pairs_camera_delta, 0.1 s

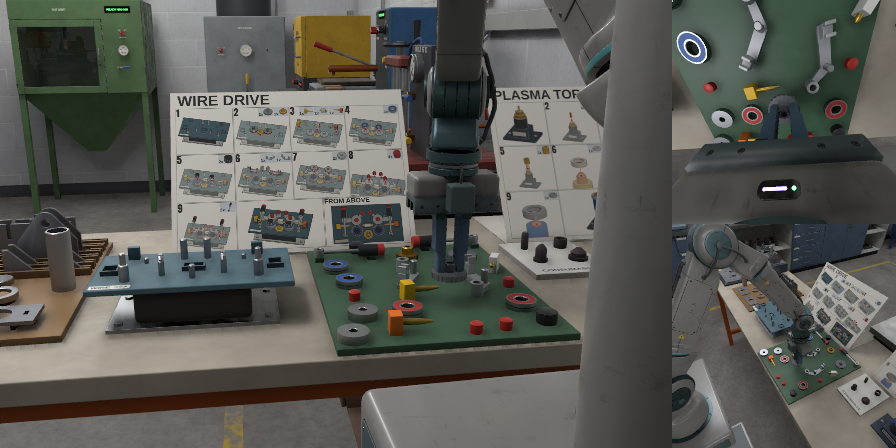R 151 51 900, 0 97 26, 99 -4 13, 15. Base. Camera 358, -1 -96 -27

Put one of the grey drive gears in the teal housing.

position x=-41 y=-29 z=-11 rotation rx=-0.1 ry=+0.0 rz=-0.1 grip=-7 | base forward=+0 left=+0 turn_left=+0.0
